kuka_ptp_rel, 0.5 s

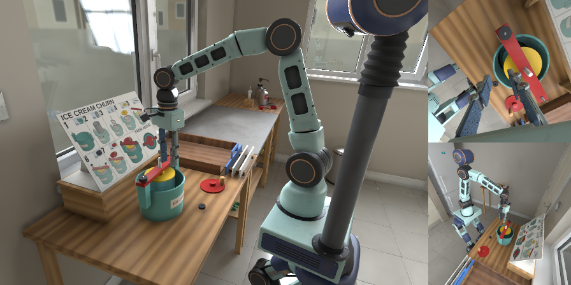R joints 7 16 25 102 -8 63 117, 473 105 258, 1 0 -100, 99 -13 1, 39. Torso joints 312. Base. Camera -73 742 687, 46 -79 -40, -86 -51 4

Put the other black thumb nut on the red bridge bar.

PTP_REL {A1 12.78, A2 -8.15, A3 -1.15, A4 14.57, A5 4.03, A6 -7.20, A7 -45.80}
